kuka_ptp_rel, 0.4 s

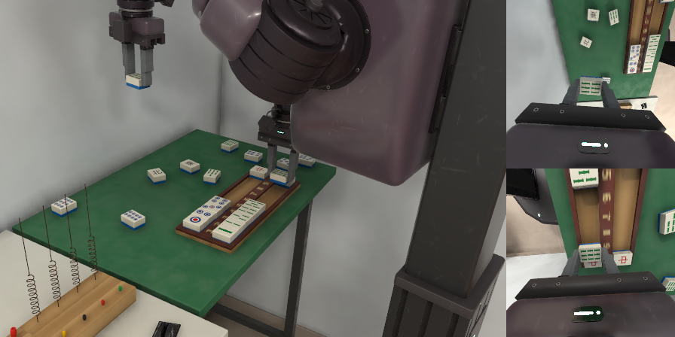R joints 100 47 -126 129 -62 -12 -113, 327 -182 54, 0 0 -100, 99 17 0, 39. L joints 123 6 -122 76 -71 38 67, 547 37 268, 0 0 -100, -100 0 0, 39. Torso joints 744. Base. Camera -237 686 568, 53 -72 -44, -78 -62 6

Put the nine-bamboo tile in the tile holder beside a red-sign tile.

R: PTP_REL {A1 -5.11, A2 0.14, A3 1.11, A4 -3.04, A5 1.07, A6 -2.93, A7 -2.92}
R: GRIP(29.8)
L: PTP_REL {A1 -0.01, A2 0.03, A3 0.03, A4 0.10, A5 0.02, A6 -0.07, A7 0.08}
L: GRIP(29.8)
